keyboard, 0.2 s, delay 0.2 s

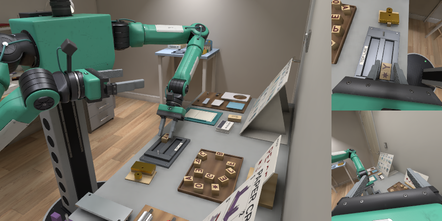R -103 186 626, 83 7 56, 56 0 -83, 110. L -17 518 911, -28 78 -56, -89 1 46, 38. Base. Camera 562, -1 41 91, 100 3 0

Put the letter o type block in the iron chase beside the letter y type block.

L> d15 r10 s43 q2
